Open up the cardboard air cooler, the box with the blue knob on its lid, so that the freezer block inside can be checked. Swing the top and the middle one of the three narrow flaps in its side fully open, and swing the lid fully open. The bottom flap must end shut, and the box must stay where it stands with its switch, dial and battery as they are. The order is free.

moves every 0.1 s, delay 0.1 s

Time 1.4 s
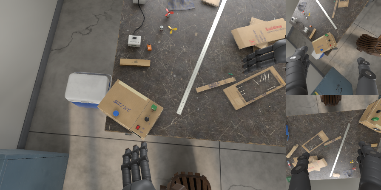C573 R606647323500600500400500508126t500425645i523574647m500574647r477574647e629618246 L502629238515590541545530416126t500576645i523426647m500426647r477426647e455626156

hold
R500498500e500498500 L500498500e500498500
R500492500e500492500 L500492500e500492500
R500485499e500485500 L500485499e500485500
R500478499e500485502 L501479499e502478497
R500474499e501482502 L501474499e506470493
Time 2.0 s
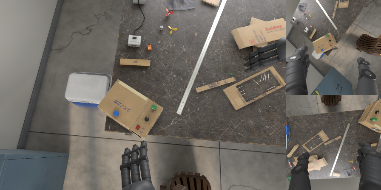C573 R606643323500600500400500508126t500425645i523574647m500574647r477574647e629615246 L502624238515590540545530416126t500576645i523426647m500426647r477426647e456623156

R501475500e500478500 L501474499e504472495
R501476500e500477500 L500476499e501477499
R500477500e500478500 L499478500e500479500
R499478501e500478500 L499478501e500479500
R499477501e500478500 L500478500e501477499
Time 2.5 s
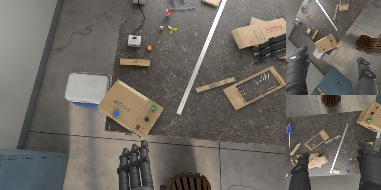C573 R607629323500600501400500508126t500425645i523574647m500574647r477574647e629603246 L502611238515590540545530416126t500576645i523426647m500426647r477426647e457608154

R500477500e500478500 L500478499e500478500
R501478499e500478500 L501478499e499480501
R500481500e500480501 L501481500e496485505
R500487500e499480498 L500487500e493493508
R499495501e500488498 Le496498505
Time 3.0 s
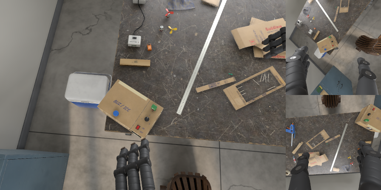C573 R607618323500600500400500508126t500425645i523574647m500574647r477574647e629591246 L502599238515590541545530416126t500576645i523426647m500426647r477426647e457597155

hold
hold
hold
hold
L492511514495494500500t500491500i500509500m500509500r500509500
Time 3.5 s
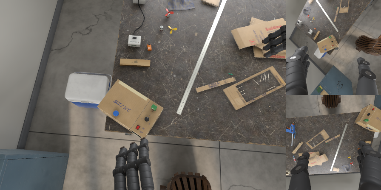C573 R606618323500600500400500508126t500425645i523574647m500574647r477574647e629589246 L502599238515590540545530416126t500576645i523426647m500426647r477426647e455596156

L483523529489489499500t500488500i500512500m500512500r500512500
L480530536487487498500t500489500i500511500m500511500r500511500
L479533537488486498500t500491499i500511499m500511499r500511499
L480535535489485498500t500493500i500511500m500511500r500511500
L481536531490485498500t500494500i500511500m500511500r500511500
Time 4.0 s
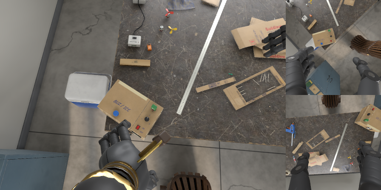C573 R606618324500600500400500508126t500425645i523574647m500574647r477574647e629589246 L492613254511596524563512423102t500562645i523443647m500443647r477443647e453596169

L481537528491485497500t500494500i500512500m500512500r500512500
L481539528492485496500t500493500i500512500m500512500r500512500
L480541528492485496500t500492499i500505500m500505500r500505500
L480543527493485496500t500491499i500504500m500504500r500504500
R500500500 L481544524494484495500t500490500
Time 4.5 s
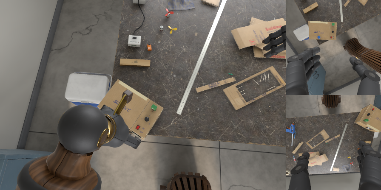C573 R606617323500600500400500508126t500425645i523574647m500574647r477574647e629589246 L482635269514598510582494444078t500553645i523457647m500457647r477457647e450603184

L482544522495484495500t500499500i500503500m500503500r500503500
L483545520496484494500t500489500i500508500m500508500r500508500
L483546517497484494500t500496500i500501500m500501500r500501500
L483546517497483494500t500496500
L484547516497483494500i500497500m500497500r500497500e500522506
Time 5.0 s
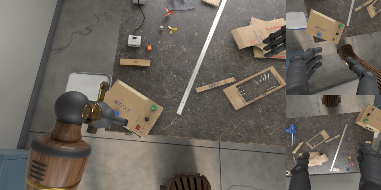C573 R606617323500600500400500508126t500425645i523574647m500574647r477574647e629588246 L472661280524597507594479472064t500543645i523462647m500462647r477462647e447621193

L485547515497483494500e500507501
L486545513498483494500e500502501
L486543510499483494500e500509501
L486543509500483494500e501531500
L487544508500483494500
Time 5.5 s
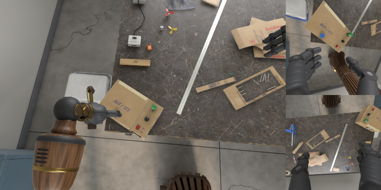C573 R607617323500600500400500508126t500425645i523574647m500574647r477574647e629588246 L464687287533594512594467505066t500543645i523460647m500460647r477460647e447629195

L487545508499482494500
L488544507499482494500
L491542507500483494500
L491540505500482495500
L492540504500482495500
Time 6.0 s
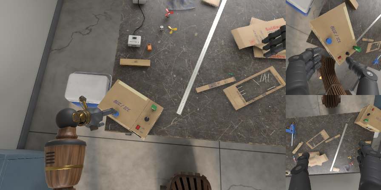C573 R606617323500600500400500508126t500425645i523574647m500574647r477574647e629588246 L458709291539590521584456532066t500543645i523460647m500460647r477460647e449650194

L492540504500482496500
L492538504500483496500
L494525502500489497500
L498511501500494499500
L500504500
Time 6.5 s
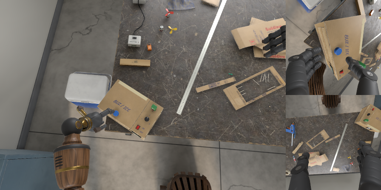C573 R606617323500600500400500508126t500425645i523574647m500574647r477574647e629588246 L453729294538586533566450556066t500543645i523460647m500460647r477460647e454663193

hold
L500499500
hold
hold
L504509509
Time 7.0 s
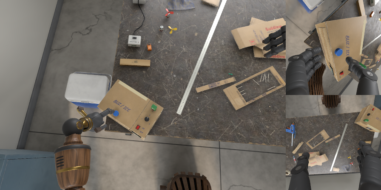C573 R606617323500600500400500508126t500425645i523574647m500574647r477574647e629588246 L453730294537587533565450557066t500543645i523460647m500460647r477460647e454664193

L509517518
L512517518
L510511514
L507505509
L503501504
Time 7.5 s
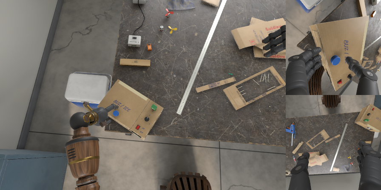C573 R606618323500600500400500508126t500425645i523574647m500574647r477574647e629588246 L457736301538587533565450557066t500543645i523460647m500460647r477460647e462676200

L501498501
L501497501
L501496501501500499500
L501495500502500498500
L500493499505500496500
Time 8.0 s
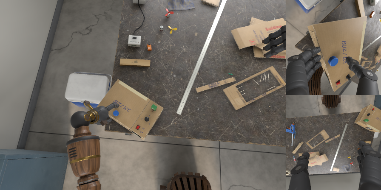C573 R606617323500600500400500508126t500425645i523574647m500574647r477574647e629588246 L458736302538586534565449557066t500543645i523458647m500460647r477460647e463677202

L499491498508500494500
L498489496512500492500i500503500
L498488495515500491500
L498488496515500490500i500504500
L498487497515500489500
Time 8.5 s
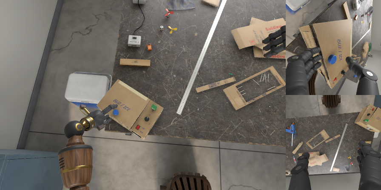C573 R606617323500600500400500508126t500425645i523574647m500574647r477574647e629588246 L458730301548572550557431545066t500543645i523457647m500460647r477460647e457670194

L498487497515500489500i500504500
L499486498515500489500i500504500
L500485499516500489500i500504500
L500484500515500490500
L501482501513500491500i500501500
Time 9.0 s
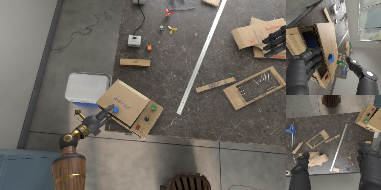C573 R606617323500600500400500508126t500425645i523574647m500574647r477574647e629588246 L457722300560544567541412522066t500543645i523460647m500460647r477460647e454666188

L503480504511500493500i500499500
L507478508507501495500i500498500
L510477513
L513477518501500499500
L516477522
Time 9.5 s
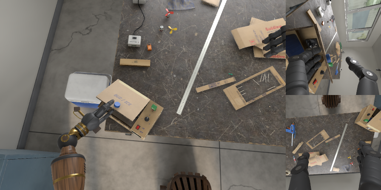C573 R606617323500600500400500508126t500425645i523574647m500574647r477574647e629588246 L459711304563529571533406509066t500543645i523459647m500460647r477460647e454665188

L517477526
L519478528
L520480530
L521481531
L522483532
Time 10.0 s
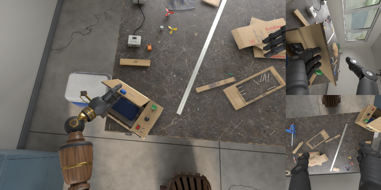C573 R606617323500600500400500508126t500425645i523574647m500574647r477574647e629588246 L470698320564529572533406509066t500543645i523459647m500460647r477460647e457670196

L523486532
L521491531
L519494528
L517497525
L515500521
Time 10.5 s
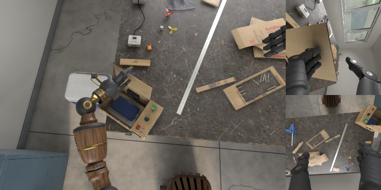C573 R606617323500600500400500508126t500425645i523574647m500574647r477574647e629588246 L482693337564529571533406509066t500543645i523459647m500460647r477460647e468679212

L512501516
L509501512
L505501506
hold
hold
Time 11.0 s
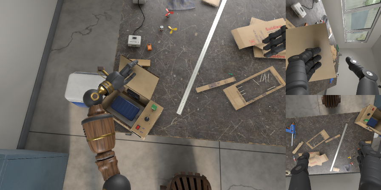C573 R606617323500600500400500508126t500425645i523574647m500574647r477574647e629588246 L486693345564529572533406509066t500543645i523459647m500460647r477460647e475681221

hold
hold
L487502482499500499500
L474505464498501498500
L469507456498502498500
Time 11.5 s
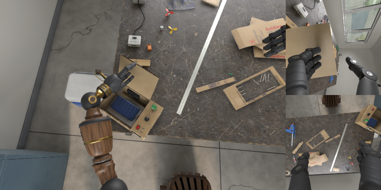C573 R607618324500600500400500508126t500425645i523574647m500574647r477574647e629588246 L483695339564529571532406510066t500543645i523459647m500460647r477460647e473681218

L469510456498502498500
L470514457498502498500
L472516460498502498500
L473519462498501497500
L473523462497501497500
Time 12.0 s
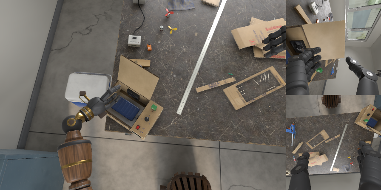C573 R606617323500600500400500508126t500425645i523574647m500574647r477574647e629588246 L466702316567530568529405513066t500543645i523459647m500460647r477460647e458671198

L474526462497502498500
L475529464498502498500
R499499499 L477535467498502498500
L480539473497502498500
L486539483497501498500
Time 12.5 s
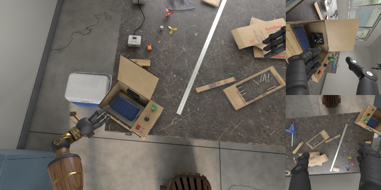C573 R606617323500600500400500508126t500425645i523574647m500574647r477574647e629589246 L453719296570530565525405517066t500543645i523459647m500460647r477460647e457670192

L492540491498501499500
L498534496498501499500
L501521499
L502509502499501500500
L502503501
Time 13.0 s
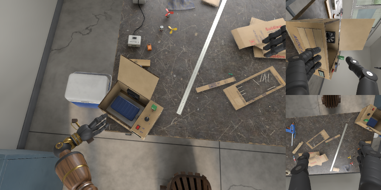C573 R606617323500600500400500508126t500425645i523574647m500574647r477574647e629588246 L450735293571530563522405520066t500543645i523459647m500460647r477460647e466680204

R500499499 L501501500
hold
hold
R500500500
hold
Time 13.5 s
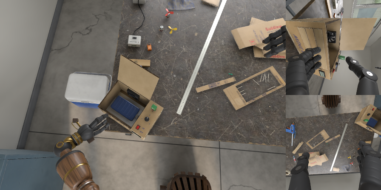C573 R606617323500600500400500508126t500425645i523574647m500574647r477574647e629588246 L450736293572530563523405520066t500543645i523459647m500460647r477460647e467680206

hold
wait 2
L504501506
L507502511
L507501510
L504500506
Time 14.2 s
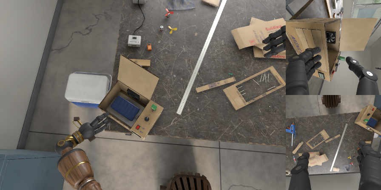C573 R606617323500600500400500508126t500425645i523574647m500574647r477574647e629588246 L452737295572530563523405520066t500543645i523459647m500460647r477460647e468681208

L503500503
L502500502
L502500502
L502501502
L502502502
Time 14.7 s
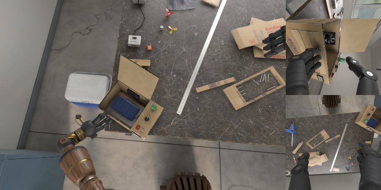C573 R606617323500600500400500508126t500425645i523574647m500574647r477574647e629588246 L453737298572530563523405520066t500543645i523459647m500460647r477460647e469681209

L502502503
hold
hold
L499499498499500500500i500497501
L498498496498500501500
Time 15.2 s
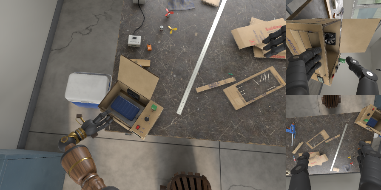C573 R606617323500600500400500508126t500425645i523574647m500574647r477574647e629588246 L454738299572530563523405520066t500543645i523461646m500460647r477460647e469681211

L495498492497500503500i500498500
L495500491497500505500
L497506494496500506500i500501500
L501513498494500506500i500501500
L503516502494500507500
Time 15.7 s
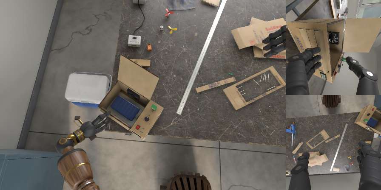C573 R606617323500600500400500508126t500425645i523574647m500574647r477574647e629588246 L452739295569539561529408525066t500543645i523458647m500460647r477460647e466681204

L504516504495500507500
L505511506497500504500
L505504507
L504500506
L503498504
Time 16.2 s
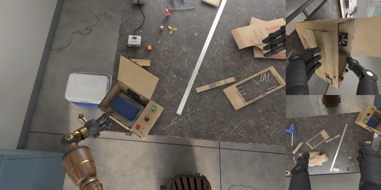C573 R606618323500600500400500508126t500425645i523574647m500574647r477574647e629589246 L454746297566549557537413532066t500543645i523459647m500460647r477460647e468682205

L502497502
L501496501
L500495500
L500495500
L500495500
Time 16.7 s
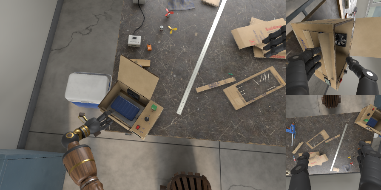C573 R606617323500600500400500508126t500425645i523574647m500574647r477574647e629588246 L455744299565549558537413532066t500543645i523458647m500460647r477460647e468682205

L500496499
L500496499
L500497499
L498501498502500497500
L498504498505500494500
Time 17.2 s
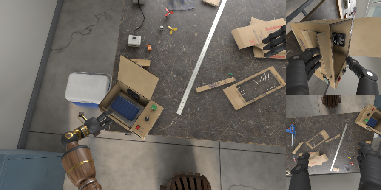C573 R606617323500600500400500508126t500425645i523574647m500574647r477574647e629588246 L455742299565549557537413532066t500543645i523458647m500459647r477460647e466681203

L499504500505500494500
L500502501504500496500
L503500503501500499500
L504500504497500503500
L505499503493500508500
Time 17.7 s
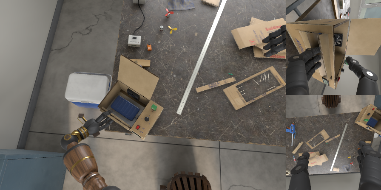C573 R606618324500600500400500508126t500425645i523574647m500574647r477574647e629589246 L455744300569540561530408526066t500543645i523459647m500459647r477460647e470682211

L506498504491500511500i500499500
L507499507491500511500
L506501508491500510500
L504503506494500507500
L502504502497500503500
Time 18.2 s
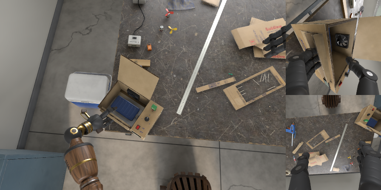C573 R606617323500600500400500508126t500425645i523574647m500574647r477574647e629589246 L457744302561558554544419538066t500543645i523459647m500459647r477460647e467682203

L500500497
L498496495501500499500m500499500
L495494493502500498500i500498500
L495494494502500498500
L497496496
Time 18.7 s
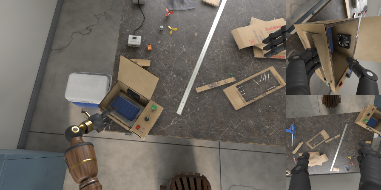C573 R606617323500600500400500508126t500425645i523574647m500574647r477574647e629588246 L457744301559562552547422541066t500543645i523459647m500459647r477460647e465681202

L499497498i500501500
L499498498
L499499497
L498501496501500499500i500503500m500501500
L496503494502500498500
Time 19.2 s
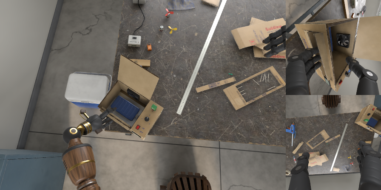C573 R607617323500600500400500509126t500425645i523574647m500574647r477574647e629588246 L456743300560561552546421540067t500543645i523457647m500458647r477460647e465680201

L491503488505500494500
L486502482508500490500
L487500483508500490500i500499500
L491499488507500493500i500499500
L496499494504500496500
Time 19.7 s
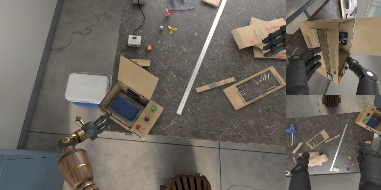C573 R606618323500600500400500508126t500425645i523574647m500574647r477574647e629589246 L451744294566547558535412532067t500543645i523460647m500459647r477460647e466681202

L501499499
R502500500
hold
hold
R499499499 L499500499
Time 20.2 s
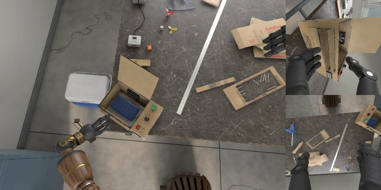C573 R607618323500600500400500508126t500425645i523574647m500574647r477574647e629588246 L450743292568543560532410528067t500543645i523459647m500459647r477460647e466681204

hold
L496492494t500508500i500491500m500492500r500491500
L489478483499500501500t500517500i500483500m500483500r500482500
L483469474499500502500t500524500i500480500m500480500r500480500
R499497495 L483467472t500525500i500475499m500475499r500475499
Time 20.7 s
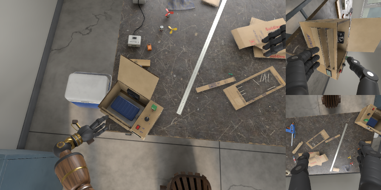C573 R606618324500600500400500508126t500425645i523574647m500574647r477574647e629588246 L447740289567544559533410530080t500549646i523451647m500451647r477451647e462678197

R501498497 L485468475499501501500t500516500
R503500502 L491478486i500489499
R503501504 Lt500506499m500497500r500497500
L501499501t500504499
L499500499
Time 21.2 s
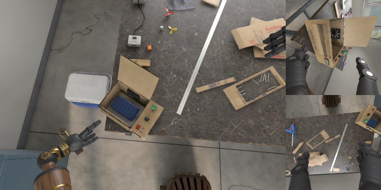C573 R607617323500600500400500509126t500425645i523574647m500574647r477574647e630588245 L441727279567546558535411530126t500573646i523426646m500426646r477426646e453663186

R498499497 L498499496
R499499497
R500498499
R500500501 L500500500
hold
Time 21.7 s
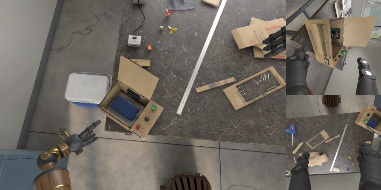C573 R606617323500600500400500508126t500425645i523574647m500574647r477574647e629588246 L441727278567546558535411530126t500576645i523426646m500426646r477426647e453663186

hold
hold
hold
hold
hold
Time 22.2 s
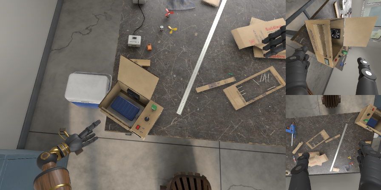C573 R606617323500600500400500508126t500425645i523574647m500574647r477574647e629589246 L441727278567546558535411530126t500576645i523426646m500426646r477426647e453663186

hold
hold
hold
hold
R501499498
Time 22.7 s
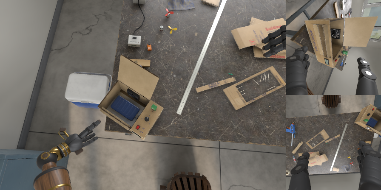C573 R606618323500600500400500508126t500425645i523574647m500574647r477574647e629589246 L441727278567546558535411530126t500576645i523426646m500426646r477426647e453663186

L501499500
hold
hold
hold
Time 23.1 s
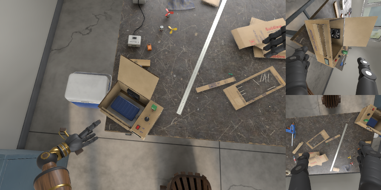C573 R606617323500600500400500509126t500425645i523574647m500574647r477574647e629588245 L441727278567546558535411530126t500576645i523426646m500426646r477426647e453663186

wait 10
L500500500
done
